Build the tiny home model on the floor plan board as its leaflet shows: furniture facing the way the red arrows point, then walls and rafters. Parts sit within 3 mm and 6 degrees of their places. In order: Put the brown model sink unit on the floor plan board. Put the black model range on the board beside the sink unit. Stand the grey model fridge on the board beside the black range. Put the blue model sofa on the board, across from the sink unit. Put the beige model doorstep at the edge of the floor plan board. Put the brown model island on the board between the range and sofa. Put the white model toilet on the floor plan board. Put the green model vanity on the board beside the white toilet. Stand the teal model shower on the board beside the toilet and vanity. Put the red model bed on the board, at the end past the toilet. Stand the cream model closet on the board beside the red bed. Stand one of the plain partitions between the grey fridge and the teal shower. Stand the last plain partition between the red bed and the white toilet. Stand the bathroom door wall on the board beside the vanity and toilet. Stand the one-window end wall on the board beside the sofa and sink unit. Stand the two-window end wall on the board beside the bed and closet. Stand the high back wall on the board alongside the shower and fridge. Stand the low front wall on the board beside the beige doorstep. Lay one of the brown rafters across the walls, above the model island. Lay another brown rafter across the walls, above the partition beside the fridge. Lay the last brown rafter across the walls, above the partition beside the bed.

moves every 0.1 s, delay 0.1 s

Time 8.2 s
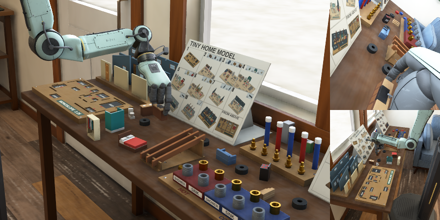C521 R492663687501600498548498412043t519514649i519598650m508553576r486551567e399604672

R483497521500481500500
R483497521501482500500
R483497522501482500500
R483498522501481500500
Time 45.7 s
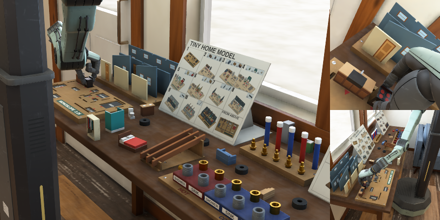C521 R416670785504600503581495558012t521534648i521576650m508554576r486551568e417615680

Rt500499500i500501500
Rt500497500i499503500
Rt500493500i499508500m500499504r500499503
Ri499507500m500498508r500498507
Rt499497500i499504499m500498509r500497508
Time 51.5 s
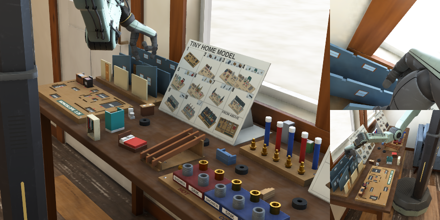C521 R476641777505600501595495529025t519525649i520587650m508552590r486548579e444597678

Re500486498
R499499500e500488499
Re500490499
hold
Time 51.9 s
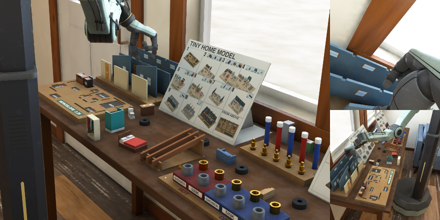C521 R476641777505600501595495529025t519525649i520587650m508552590r486548579e444591677

Re500497500
hold
hold
hold
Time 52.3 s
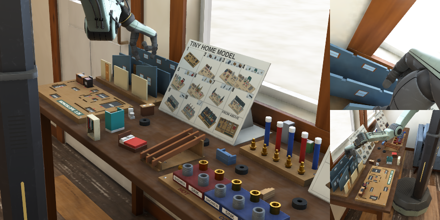C521 R476641777505600501595495529025t519525649i520587650m508552590r486548579e444589677

R503498492500497500500
R507498484499494500500
R512499476499492500500
R515498470499490500500
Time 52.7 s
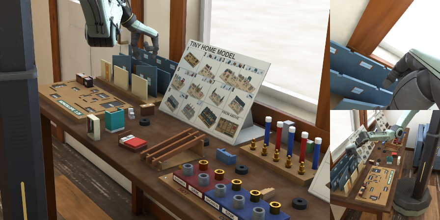C521 R478641773505600501593495535025t519525649i520587650m508552590r486548579e445593673

R515499466499488500500
R517498463499486499500
R519498460498485499500
R521499455498484499500
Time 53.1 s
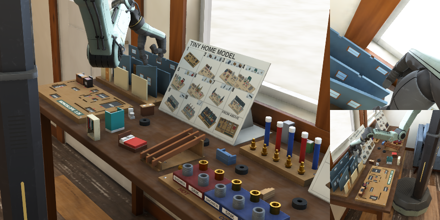C521 R485640757506600501585495553025t519525649i520587650m508552590r486548579e448606657

R522499451498483499500
R523498450498483499500
R523498450498482499500
R523498450498482499500
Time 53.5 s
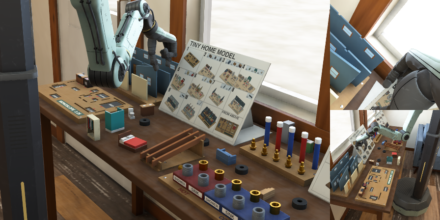C521 R495639735508600500568495574025t519525649i520587650m508552590r486548579e451616636

R523498451498482498500
R523498451498482498500
R523499450498483499500
R522499451498483499500
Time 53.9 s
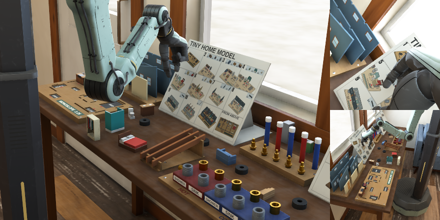C521 R505638713510599501544495590025t519525649i520587650m508552590r486548579e452621619

R522498452498483498500
R522498453498483498500
R522499453498483499500
R522499454499484499500
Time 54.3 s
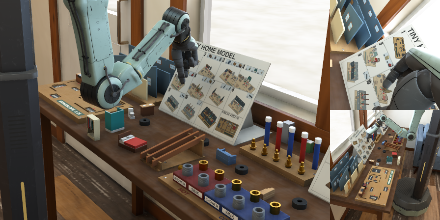C521 R515637692513599503518495598025t519525649i520587650m508552590r486548579e450622610

R521498457499485498500
R516499465498488499500
R512500476498491500500
R507500487498495500500
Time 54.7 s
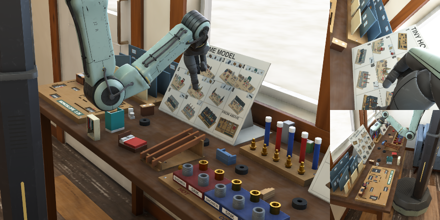C521 R522636674515599506497494600025t519525649i520587650m508552590r486548579e453622607

hold
hold
hold
B506500499
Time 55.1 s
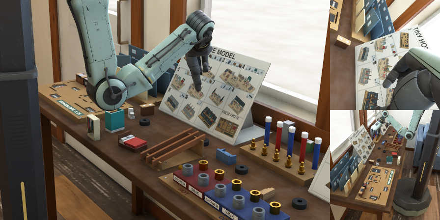C521 R524636672514599505494496600025t519525649i520587650m508552590r486548579e454622607

B518500499
B531500500
B538500500
B537500500
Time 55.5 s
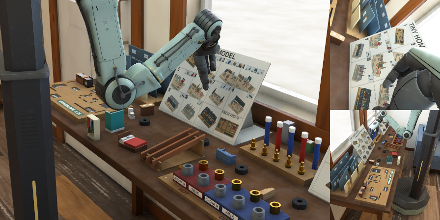C521 R533636675515599505495496600025t519525649i520587650m508552590r486548579e462622609

B530500500
B516500500
hold
hold
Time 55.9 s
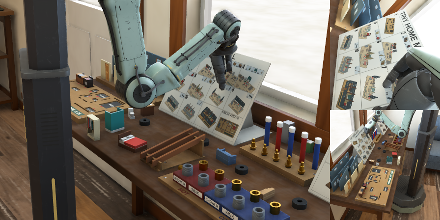C521 R544636678514599505495496600025t519525649i520587650m508552590r486548579e474622613

hold
hold
hold
hold
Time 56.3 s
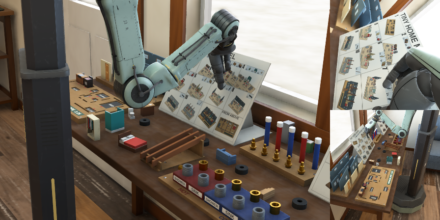C521 R543636677514599505495496600025t519525649i520587650m508552590r486548579e474622613

hold
hold
hold
R503495498500499500500
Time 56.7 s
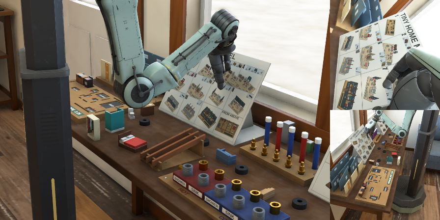C521 R543636677514599505495496600025t519525649i520587650m508552590r486548579e474622613

R506491493500498500500
R513496483500495500500
R521504474500493499500
R528509468500491499500
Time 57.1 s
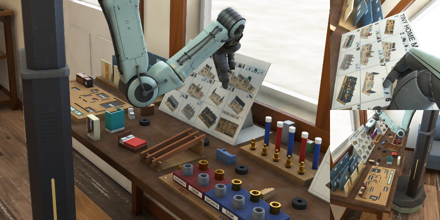C521 R547634672515599506489496599025t519525649i520587650m508552590r486548579e477621613

R531511464500490499500
R531512463499489499500
R531512464499489499500
R533512466499489499500
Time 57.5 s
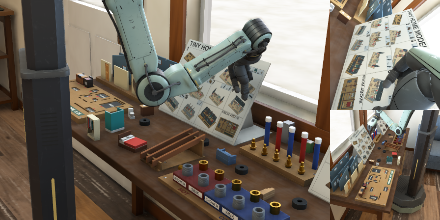C521 R561639656515598509473496596025t519525649i520587650m508552590r486548579e486620611

R536512470499489498500
R540512480500489498500
R542512490500489499500
R542511503499490499500
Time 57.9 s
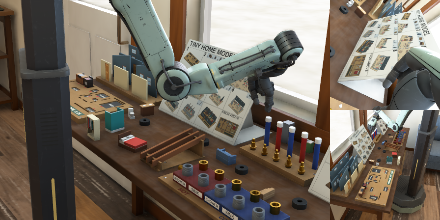C521 R577645645515598512457495590025t519525649i520587650m508552590r486548579e502614609

R540509515499491498500
R536507524499493498500
R533506530500494498500
R527511528500495498500
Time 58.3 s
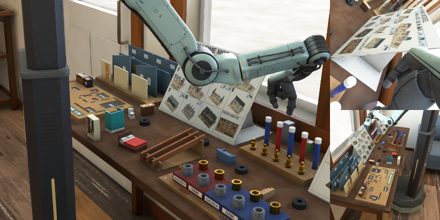C521 R594649652514598514445496584025t519525649i520587650m508552590r486548579e521604612

R518519519
R509522511500499499500
R503520505
R500513502
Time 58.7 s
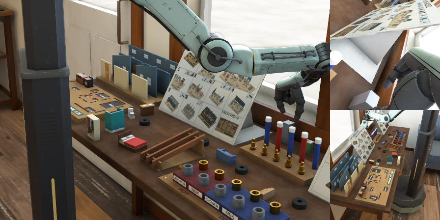C521 R602657659514598515442496581025t519525649i520587650m508552590r486548579e531595616

R499505501
hold
hold
hold
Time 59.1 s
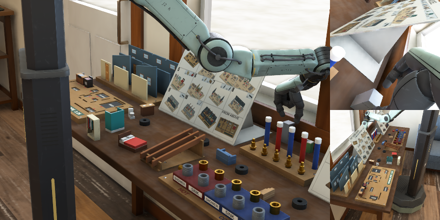C521 R601659659515598515442496581025t519525649i520587650m508552590r486548579e531595617

R500505500
R500509500
R500512500
R500514501
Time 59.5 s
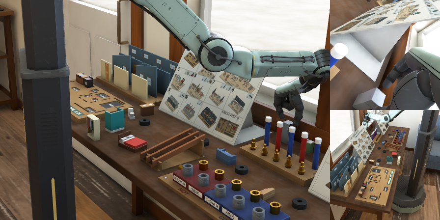C521 R601662659515598515442496581025t519525649i520587650m508552590r486548579e531595617

R500513501
R500510500500499499500
R500505500
R500501500500500500500
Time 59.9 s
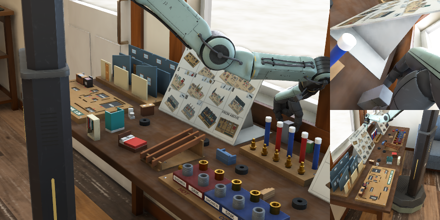C521 R601667660515598515441497581025t519525649i520587650m508552590r486548579e532593617

hold
Rt500502500
Rt500506500i500497500
hold
Ri500497500
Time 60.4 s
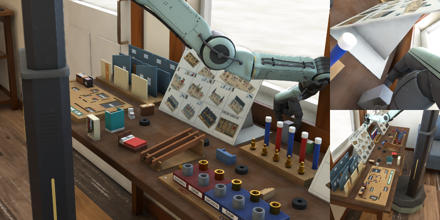C521 R602667660515598515441497581023t520527649i520586650m508552590r486548579e532593617

Rt500504500i500497500
Ri500497500
Rt500504500i500496500
Rt500504500i500496500
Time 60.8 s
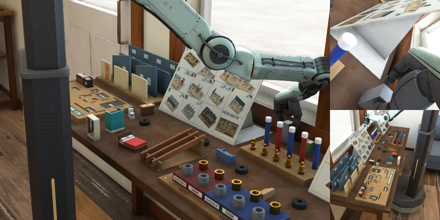C521 R602667660515598515441497581015t520533649i520583650m508552590r486548579e532593617

Rt500504500i500496500
Rt500500499i500499500
Rt500504499i500496499m500500498r500500499
Rt501508498i501492498m501500496r500500496
R500499500t501510498i501491498
R500493500i501491498m500500496r500500496
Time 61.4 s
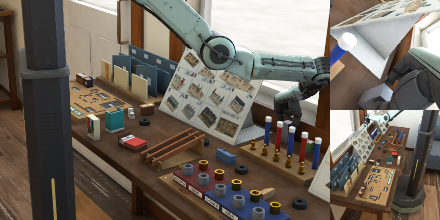C521 R602667660515598515441497581012t520535648i520580650m508552588r486548578e532593617

R500487500m500500496r500500497
R499484500m500500496r500500497
R499485500m500500496r500501497
R500491500m500500496r500501497
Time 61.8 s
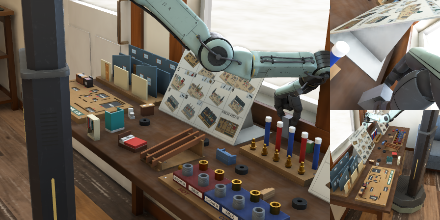C521 R601662660515598515441497581012t520535648i520580650m508552582r487548573e531595617

hold
Rm500500496r500501497
hold
R499499500
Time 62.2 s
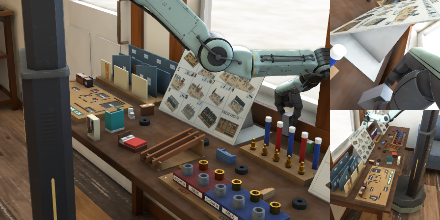C521 R602660660515598515441497581012t520535648i520580650m508552578r486550569e531595617

R499493500m500502499r500502499
R497486499500501500500
R491480495500504500500
R485477492500506500500
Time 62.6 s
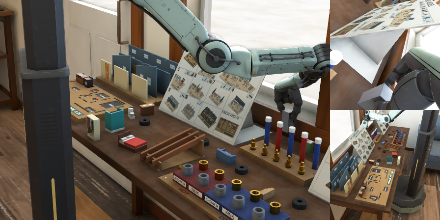C521 R600656659515598515442497582013t520535648i520580650m508554576r486552568e529596617

R480477490500507500500
R476480488500509501500
R474484488501510501500
R472485488501511501500
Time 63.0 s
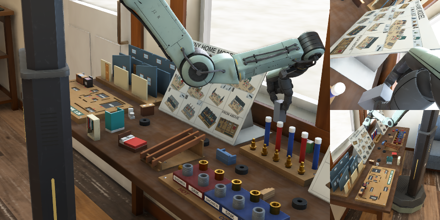C521 R591646654517598513453497588013t520535648i520580650m508554576r486552568e518605613

R467486489500512501500
R464487490500513501500
R460489492500515501500
R456492494500517501500
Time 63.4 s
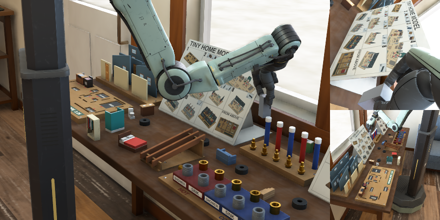C521 R576640650519598510471496596013t520535648i520580650m508554576r486552568e502614610

R453498498500517501500
R453503503500517500500
R454508507500517500500
R455512510500516501500
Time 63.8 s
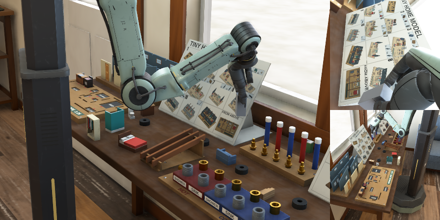C521 R556640650521598504497496600013t520535648i520580650m508554576r486552568e477622608

R460516512501514501500
R467519511501512500500
R478519507500508500500
R489516503
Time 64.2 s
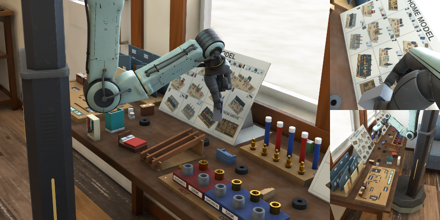C521 R539647654521598500518496598013t520535648i520580650m508554576r486552568e451622604

R497509501501501500500
hold
hold
hold
B500500502
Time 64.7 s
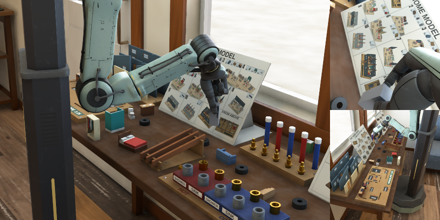C521 R538650655521598500520495598013t520535648i520580650m508554576r486552568e446622603

B500500507
B500500515
B500500524
R499500501 B500500532
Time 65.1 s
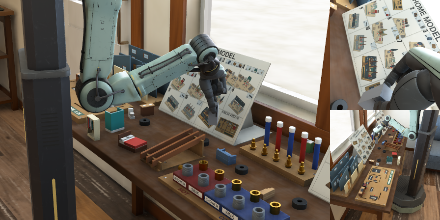C521 R537650656521598501518495598013t520535648i520580650m508554576r486552568e446622603

B500500539
B500500545
B500500551
B500500556
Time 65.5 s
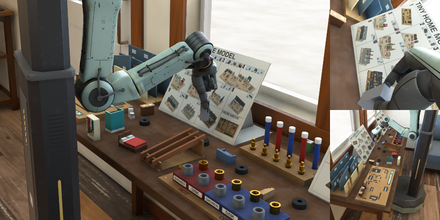C521 R529650668521598503506495600013t520535648i520580650m508554576r486552568e446622603

B500500560
B500500562
B500500564
B500500565
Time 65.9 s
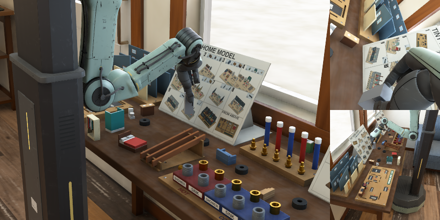C521 R516650683520598507488496599013t520535648i520580650m508554576r486552568e445622604

B500500565
B500500563
B500500560
R500500500 B500500557
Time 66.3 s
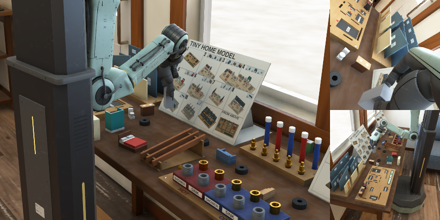C521 R500650694518598510471496595013t520535648i520580650m508554576r486552568e445622604

B500500552
B500500547
B500500540
B500500533
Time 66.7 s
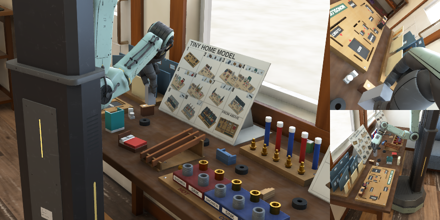C521 R482650704516598513453496588013t520535648i520580650m508554576r486552568e444622605

B500500525
B500500518
R501500500 B500500509
hold
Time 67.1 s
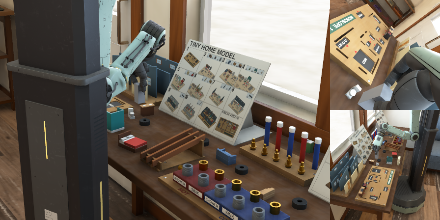C521 R473650707515598515446496584013t520535648i520580650m508554576r486552568e444622605

hold
hold
R497500504500502500500 B500500500
R493501508500506500500
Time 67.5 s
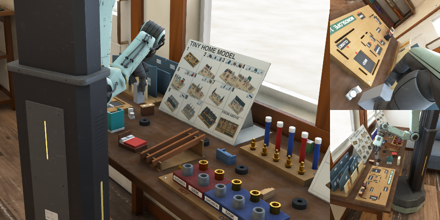C521 R473651707515598515446495584013t520535648i520580650m508554576r486552568e444622605

R489501514500510500500t500509498r500500499
R485501519500513500500
R482502524501515500500
R480502526501517500500
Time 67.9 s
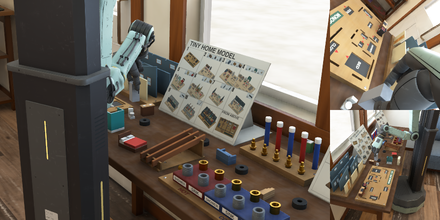C521 R468651714517598511461496592013t519535648i520580650m508554576r486552567e446622604

R479502527501518500500
R479502527501517500500
R479501527501517500500
R479502527501517500500
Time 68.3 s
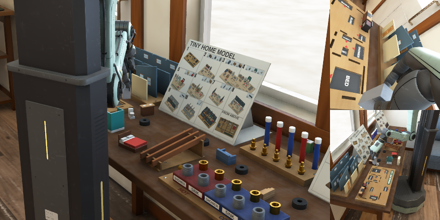C521 R459653726520598506487496599013t519535648i520580650m508554576r486552567e451622610

R480502527501517500500
R480502527501518500500
R479501526501518500500
R479501526501517500500
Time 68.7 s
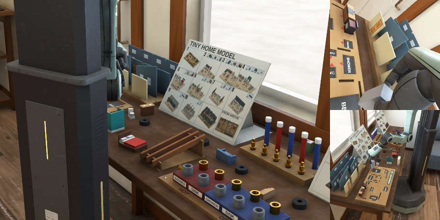C521 R450654738521598501515496599013t519535648i520580650m508554576r486552567e451623623

R480502527500517500500
R480502527500517500500
R480502527501517500500
R480502526501517500500
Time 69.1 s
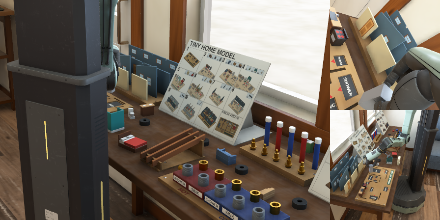C521 R441655749521598496541495591013t519535648i520580650m508554576r486552567e446620640

R480501526500517500500
R480502526500517500500
R480503526500517500500
R481503526500516500500
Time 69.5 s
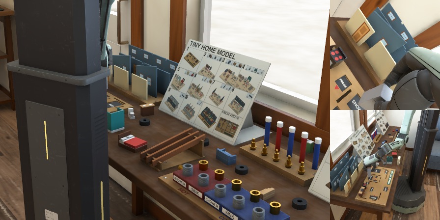C521 R432656761519598491564495577013t519535648i520580650m508554576r486552567e437614658

R483503524500515500500
R485505520500513500500
R489507514501510500500
R493508509501506500500
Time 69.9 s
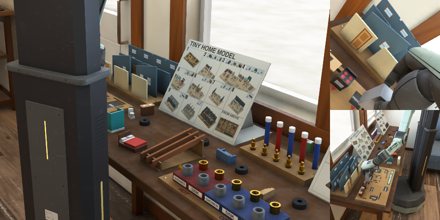C521 R425658771517598486579495561013t519535648i520580650m508554576r486552567e428602676

R497505504
hold
R500500499500500501500
hold
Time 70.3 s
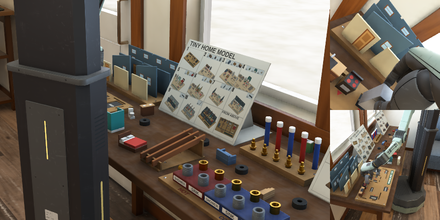C521 R423660772517598486581494558013t519535648i520580650m508554576r486552567e425598680

hold
R501501502497500501500
R501502504493501502500
R501502505492502502500
